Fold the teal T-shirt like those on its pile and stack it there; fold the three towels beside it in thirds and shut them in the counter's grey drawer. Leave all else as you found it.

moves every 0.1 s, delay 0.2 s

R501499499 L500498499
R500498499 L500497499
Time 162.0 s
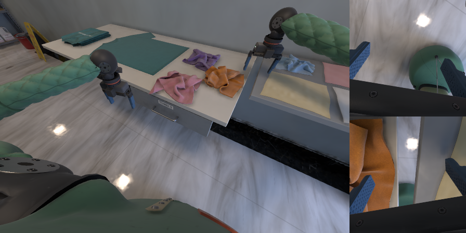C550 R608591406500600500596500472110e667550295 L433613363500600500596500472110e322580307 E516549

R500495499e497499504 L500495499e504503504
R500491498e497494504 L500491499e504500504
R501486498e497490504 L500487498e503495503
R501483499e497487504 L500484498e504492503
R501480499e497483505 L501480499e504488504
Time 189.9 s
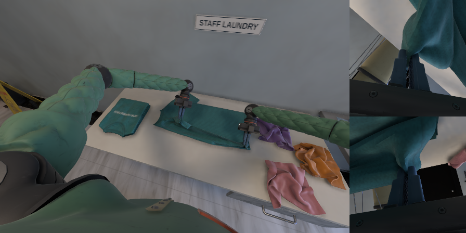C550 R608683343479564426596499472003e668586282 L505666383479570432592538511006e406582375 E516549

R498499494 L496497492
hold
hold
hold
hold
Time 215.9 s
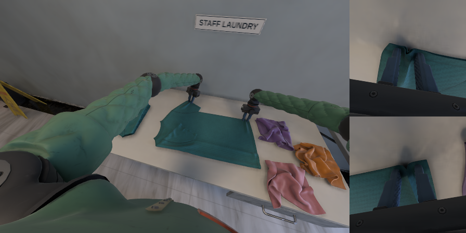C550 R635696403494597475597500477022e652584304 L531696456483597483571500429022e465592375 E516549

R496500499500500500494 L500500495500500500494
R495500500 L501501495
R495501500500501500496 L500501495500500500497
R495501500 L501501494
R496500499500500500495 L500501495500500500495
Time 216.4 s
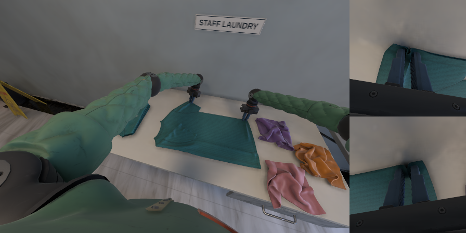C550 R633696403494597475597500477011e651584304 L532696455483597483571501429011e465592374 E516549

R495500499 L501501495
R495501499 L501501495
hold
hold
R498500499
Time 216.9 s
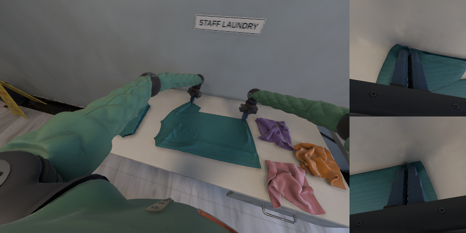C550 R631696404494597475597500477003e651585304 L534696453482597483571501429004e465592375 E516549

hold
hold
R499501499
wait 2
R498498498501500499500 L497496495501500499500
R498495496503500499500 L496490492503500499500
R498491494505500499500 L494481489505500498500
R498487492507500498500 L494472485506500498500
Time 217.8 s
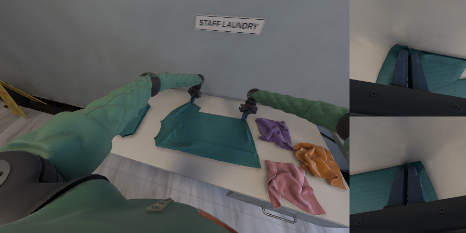C550 R631696404494597475597500477003e651585304 L534696453483597484571501429004e463591375 E516549

R496484490508500498500 L492467480507500498500e471479508
R496484488508500498500 L492467477508500498500
R497484488509500498500 L490468475509500498500
R497487488510500498500 L490471473509500497500
R497489487511500498500 L490475470510500497500
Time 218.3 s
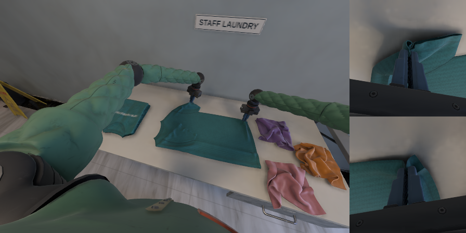C550 R630691399497599486597499477003e660579295 L531684444486599496570507429004e442578380 E516549

R497491486512500497500e513495483 L490479468512499497500e472483500
R496491485514500497500e512495482 L489482467513499497500e474484500
R495492485515500496500 L488484465514500496500e477487499
R495493484515500496500 L488486465515500496500
R495495484515500497500 L488489465515500497500
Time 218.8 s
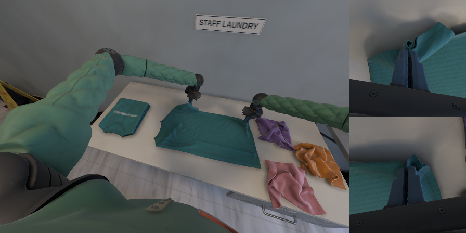C550 R629686393502600507597499477003e670574283 L527672429491598516572518432004e422566381 E516549

R496495484515500497500 L489490466515500497500
R495497484515500496500e508505481 L489493464515500497500
R495498485515500496500e507508481 L488496464515500496500
R495498486516500497500e506511481 L488499464515500496500
R495500485516500497500e505516480 L488504465515500496500
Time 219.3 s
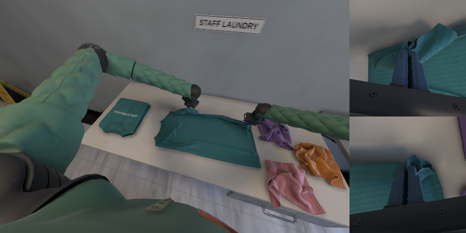C550 R627684386509594533597499477003e678573269 L521667412497591542573531439003e409562379 E516549

R495500486516500496500e504517481 L489507465515500497500
R496502486515500496500 L489511466516499497500
R496502487515500496500 L489515467516499496500e504528497
R496502487515500496500 L490516469515500496500e507528497
R495503486515500497500 L489518468514500497500e508529497
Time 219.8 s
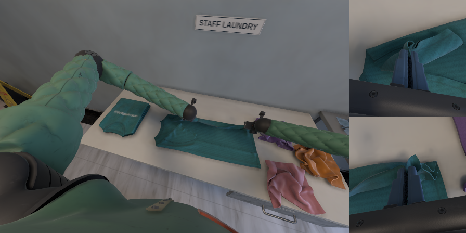C550 R625684379514581557597500476003e682580257 L516669395502576564575541449003e404570378 E516549

R496504486512500497500 L489522469511500498500e510531496
R496505487509500498500 L490524471509500498500e510531495
R496506489506499498500 L491524476507500498500e509527495
R496507489505499499500 L492524480505500499500e509525495
R497504492504500499500 L494520485504500499500e509520496
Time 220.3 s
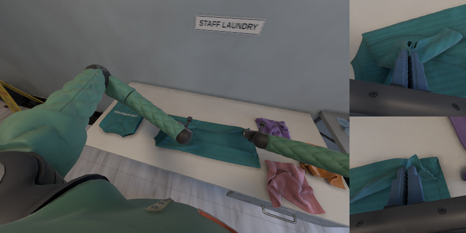C550 R624687373518565574597500476003e682589247 L511680380506561579578547458003e407584376 E516549

R498503494503500499500 L496514489
L497507494
hold
hold
hold
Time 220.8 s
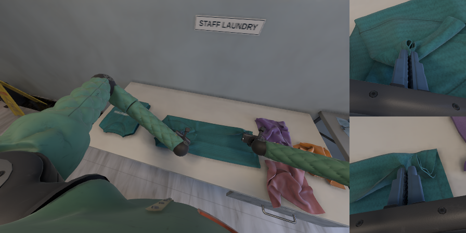C550 R623690370519560578597500477003e682592244 L509689373507556583579548461003e409593374 E516549

hold
L499499500501499500500
hold
L499499499
hold
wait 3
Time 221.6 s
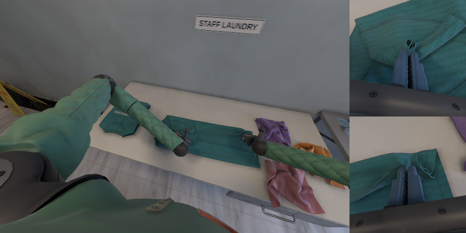C550 R623690370519560577597499477003e682592244 L509689373506555583579548462003e409593374 E516549

hold
R499499495 L495499495e495504498
R500499490500501500537 L490499491500500500537e488508495
R503498484 L486499488499500500500
R506497481499500501539 L484498487499500500539
R504498474496500501500 L484497481497500501500
R499498468494500502520 L484498473494500502514e490500497
R494497465492500503500 L485496468491500502500e491497498
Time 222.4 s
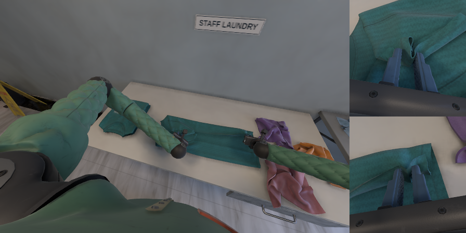C550 R624690364519561577597500476025e684591239 L505689369506556582579548461031e404595372 E516549

R494496465490500503500 L484495469490500503500e488496498
R495495478488500503500 L487493481487500502500e483489498
R497494491486501503500 L491492493485499500500e480483499
R497490501485501504500 L494489501483498499500e479476500
R496488501484501504500 L495488502483499499500
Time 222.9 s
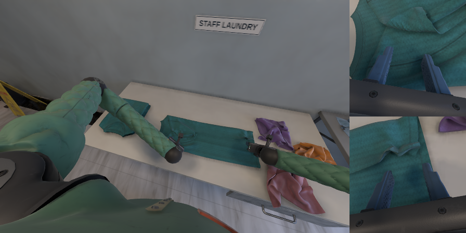C550 R623689349516573567597501476045e687584232 L497687356504569572577544454045e397594371 E516549

R495484502485501504500 L495485501483499499500
R494482501485501504500e499483523 L495483500483499499500
R493478501485501504500 L494480501483499499500
R492476502485501504500 L495478501483499499500
R490476502485501504500 L495478501483499499500e485475497
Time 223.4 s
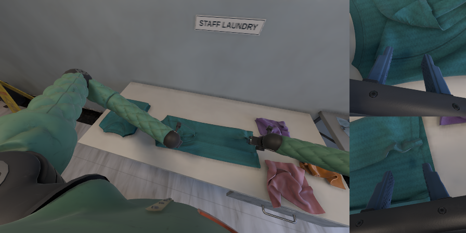C550 R622683350511588545597501474045e687576238 L495681356504587549578528445045e386582369 E516549

R490475503486501503500 L496478501484499499500e488475498
R489475504488501503500 L497478501486499499500e489478498
R490477504489501503500 L497479500488499499500e491481498
R491480503491501502500 L497482500489499500500e492487498
R492481503492501502500 L497484501491499500500e494487499
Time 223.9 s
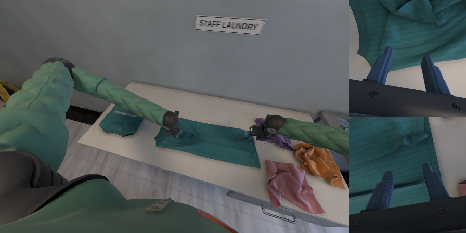C550 R618671351506597522596501472045e687569247 L494671357505597523580510441045e377570367 E516549

R492485502494500501500 L497488500493499500500e497490500
R493488501495500501500 L498489500495500500500e498493500
R496493500 L499493500497500500500
hold
hold
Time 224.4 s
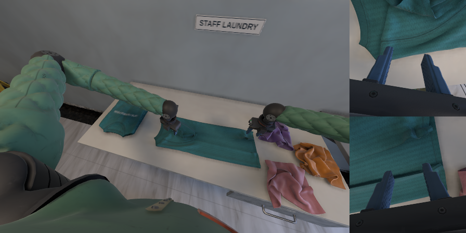C550 R614663352503600510596500471045e686565253 L493663357505599509581501441045e373563366 E516549

hold
R499498499
hold
L498500499
hold
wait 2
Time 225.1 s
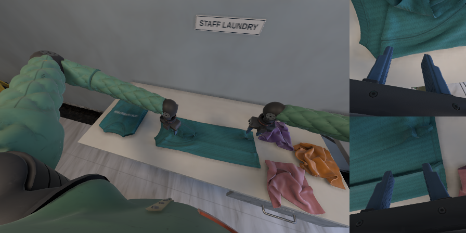C550 R614663353502600509596500471045e685565253 L493663357505600508581501441045e373563366 E516549

R501500502499500500500 L502501504
R503502505499500500496 L506502509499499500500
R506504509 L511505514
R508506512500499500493 L514507518499498500497
R509507514499499500500 L517509521499498500500
R510509515499499500496 L519509524499497501500e526503513
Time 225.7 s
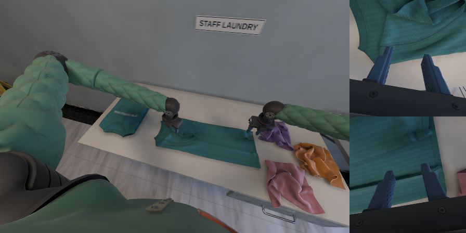C550 R616665355502600508596500471037e685566255 L496665362505600507581500442045e376564367 E516549

R510510515499499500500 L520510524499497501500
R511511514499499500496e493504518 L519510525499497500500
R511511514498499501500 L519512524499497500500
R510512515498499501495 L519513523499497500496
R510515514 L518515522499497501500
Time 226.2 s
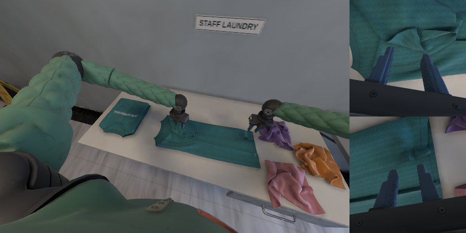C550 R621670363502600505596500473030e683567259 L506671374503600504584500446042e386567372 E516549

R509517513499499500493 L517517521499496501500e530511509
R509520512498498500500 L516520520498495501500
R508524509497498500496 L514523517498495501497
R505528504 L508527509498496501500
R501530500499499500500e490516516 L502528500499497500500
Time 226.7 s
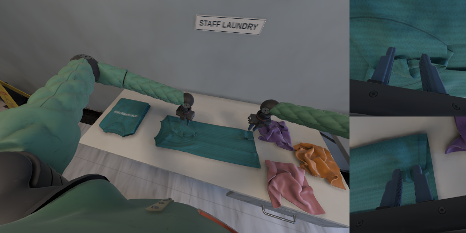C550 R627680370500600501597500476013e680571266 L515680385501600501588500452035e399571376 E516549

R499527492e492514512 L496525490
R497521487 L493520482
R497511482 L490509475e499507498
R496505478 L487503469
R497500477 L485499468
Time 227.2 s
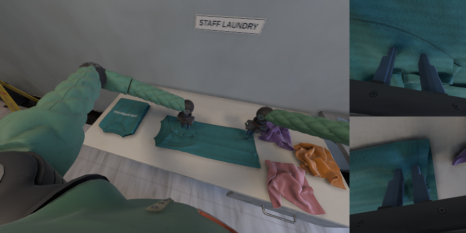C550 R627694367500600500597500477014e678577268 L515693382500600500589500455035e403580375 E516549

R496499477 L484500467
R496499477 L484499467e491504496
R495499477 L484499467e492501497
R495499476 L485499468
R494497475 L484498468
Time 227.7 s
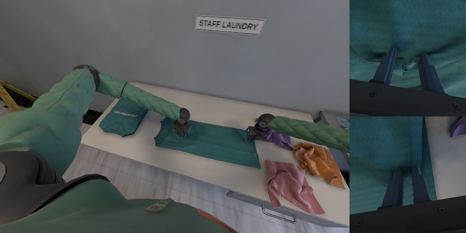C550 R626695357500600500597500477014e681577261 L508693366500600500589500455035e396581373 E516549

R493489475 L484492471
R492480477500500500503e505490490 L485484475
R493473483 L485478479
R493469490499500500508 L485474483
R490468495499500500500 L484471487e484483497
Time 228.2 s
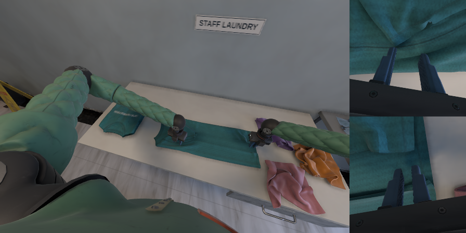C550 R623690345500600500597500477016e684575253 L501689352501600500589500455035e389581370 E516549

R487468500500500500504 L482470490
R482469502 L481471492
R479471503500500500503 L482472494
R478473504 L483474496
R480476505e495494518 L485476498
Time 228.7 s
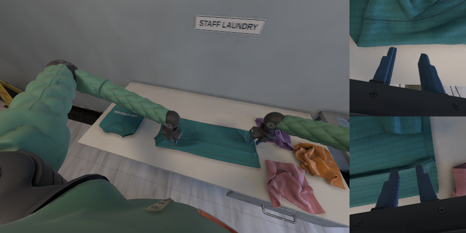C550 R617675344500600500597500477029e686569250 L493675346501600500589499455035e379573367 E516549

R485483503 L488482499
R489487503 L491486500
R494493500 L495492500
hold
R499498499
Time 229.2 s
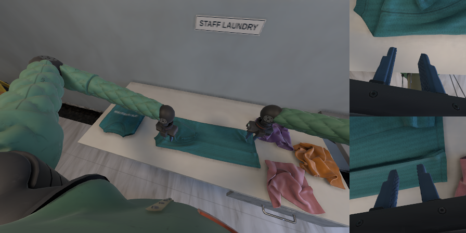C550 R610666346500600500597500477029e685566254 L487666346501600500589499455035e370567364 E516549

hold
hold
R499499499
hold
R499500499
L499499499
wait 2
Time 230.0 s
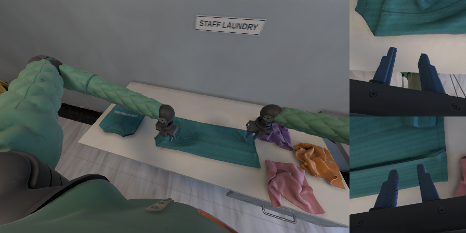C550 R609666346500600500597500477029e685566255 L487665346500600500589499455035e370567363 E516549

R500498502 L507499497500499500500e513498508
R501498506 L517499496e524502513
R503499511 L529499494500499500500e535506518
R504499514 L537499492500498500500e542509520
R505499516 L545499490500498500500e551511522
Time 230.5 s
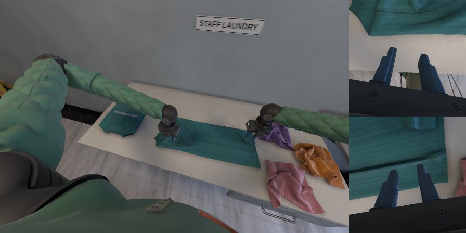C550 R610666348500600500597500476029e685566255 L492665345500600500590500456035e374567366 E516549

R505499516500500500503 L548500489500498500500e555512521
R505498517 L550500489500497500500e557512519
R504498517 L550499489500497500500e557512516
R505498517 L550499489500497500500e556512513
R505499515 L550500489501498499500e556512510
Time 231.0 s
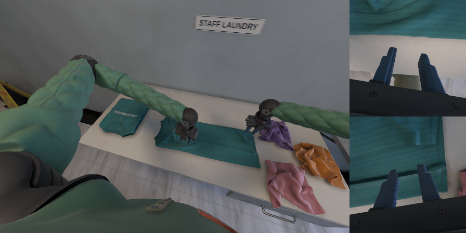C550 R612666357500600500597500477032e683566260 L515666340500600499592500460035e399572376 E516549

R505499515 L550500489501497499500e555510508
R504500514 L550500490500497499500
R505500514 L550500490500497500500
R505500513500500499503 L550501490500497500500
R505500512 L549501490500497500500e553510498
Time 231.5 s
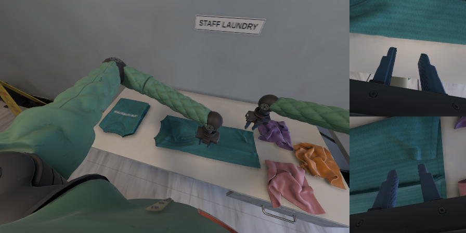C550 R615667365499600500597500477032e680567265 L542666335500600500594500465035e427577381 E516549

R504500511 L550501490500497499500e552508496
R505501509 L550501491501497499500e552508494
R505502508 L550503490501497499500e551512491
R505502507 L551503490500497499500e551512489
R504501505 L550503491500496499500
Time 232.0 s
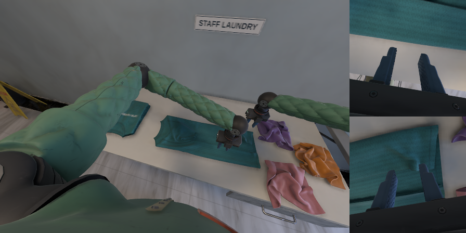C550 R618668371500600499597500477035e678567269 L568668331499600500595501470035e453581379 E516549

R504503503 L550503491500496500500
R505504502 L549504491501497500500
R505508499 L549508492501498499500e546511482
R507513497 L548514492500498499500e546513479
R509521495 L544522494e543517477
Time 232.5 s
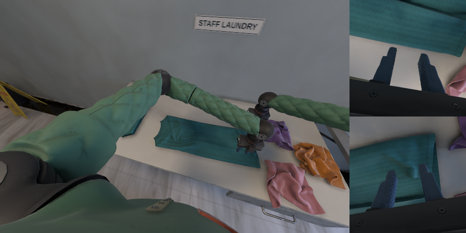C550 R621670373500600500597500477035e677568270 L594671326499600500597501476035e478587373 E516549

R510528494 L539528494
R508533494e495517505 L528533496
R505534496e493516509 L518534497
R501528499 L507530500
R498521499 L501521500
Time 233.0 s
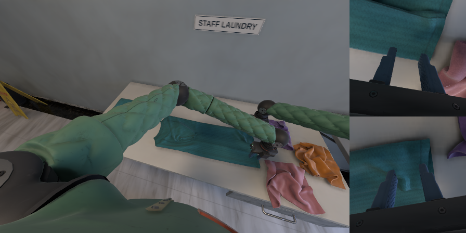C550 R625684371500600499597500477035e676573269 L614685324499600499597501477035e497594363 E516549

R499511499 L498512500
hold
hold
hold
hold
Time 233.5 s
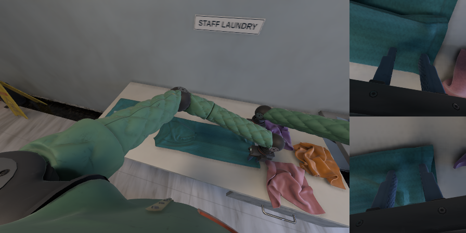C550 R626693371500600499597500477035e675577271 L615693324499600499597500477035e499600359 E516549

hold
hold
R498497500 L498498500
hold
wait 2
R499499499500500500511 L499499499500500500511
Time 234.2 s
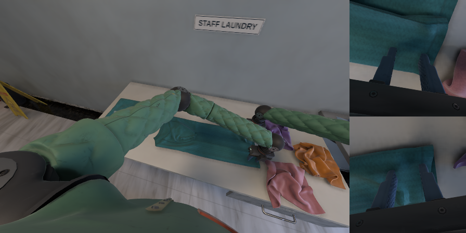C550 R626692371500600500597500477035e675577271 L615693324499600500597500477035e499600359 E516549

R499504499 L499503499
R498508499 L498507499
R497511500 L497509499
R497510501 L497509500
R497507500 L498507499
R498503499 L499504499
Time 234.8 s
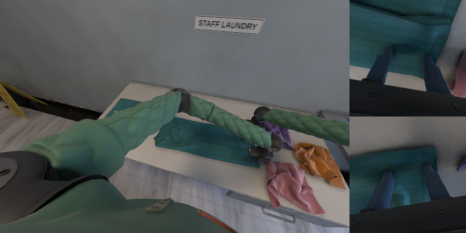C550 R626696371500600499597500477046e674579272 L615696324499600500597501477046e499602359 E516549

L499503499
R498502499500499500493 L498502499500500500493
R497502499 L497502500
R495502499500500500490 L496502500500500500490
R495502499500500500494 L495501500500500500494
